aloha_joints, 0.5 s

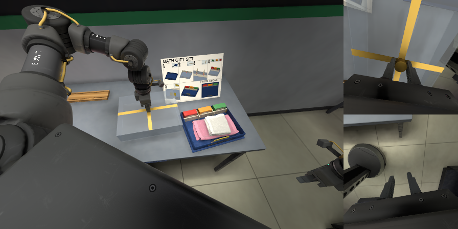R joints 110 61 -125 125 -70 -2 -70, 399 -400 165, 0 0 -100, 65 -76 0, 34. L joints 104 48 -116 122 -72 -1 109, 436 320 173, 0 0 -100, -81 -59 0, 29. Torso joints 793. Base. Head 25 54. Camera 117 31 679, 53 25 -81, 42 -91 0
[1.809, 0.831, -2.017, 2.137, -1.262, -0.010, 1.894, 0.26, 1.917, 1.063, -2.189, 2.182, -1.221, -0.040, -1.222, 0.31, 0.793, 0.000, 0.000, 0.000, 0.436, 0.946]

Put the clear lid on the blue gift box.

[1.758, 0.479, -1.962, 1.927, -1.229, 0.050, 2.072, 0.01, 1.906, 1.064, -2.191, 2.176, -1.212, -0.048, -1.230, 0.31, 0.797, 0.000, 0.000, -0.001, 0.435, 0.946]
